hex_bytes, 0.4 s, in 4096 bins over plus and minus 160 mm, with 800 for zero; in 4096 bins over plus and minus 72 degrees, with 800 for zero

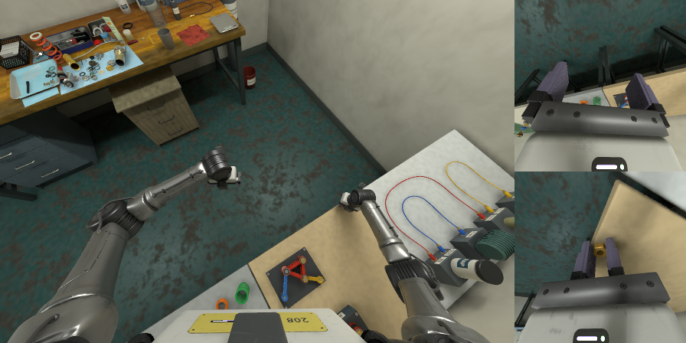R 460 912 170, -1 100 0, 89 1 -46, 20. L -124 661 215, 0 100 0, 100 0 1, 94. Base. Camera 927, 0 93 37, 100 0 0

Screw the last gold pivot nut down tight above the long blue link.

55A6F45D77FB7F44B4DE2800800800800800800000800800800
